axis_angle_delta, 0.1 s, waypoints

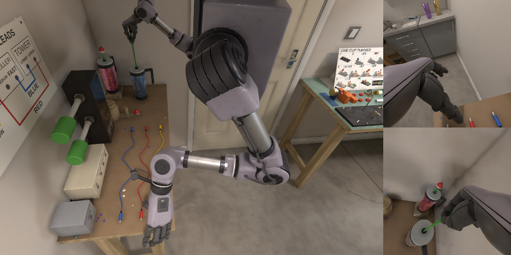R 548 -453 387, 6 -1 -100, 98 -21 6, 0, tips 15 40 124, 21 48 125, 5 54 125, -12 43 56, -28 40 51. L 196 374 145, 38 3 -92, 42 -90 14, 96, tips 15 12 123, 26 -105 124, 5 -106 125, -16 -106 122, -40 -102 103. Base. Camera 28 593 813, 11 -71 -70, -98 -19 3

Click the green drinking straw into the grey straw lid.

right position: 0.0 0.1 -4.9; rotation: 0.60 -0.80 -0.02 0.6; thumb: 0.2 1.6 -0.6; index: -0.1 -0.8 -0.3; middle: 0.0 -1.0 -0.5; ring: 0.0 -0.1 0.1; little: 0.0 -0.1 0.1
left position: 0.0 0.0 0.0
base: 0.0 0.0 0.0
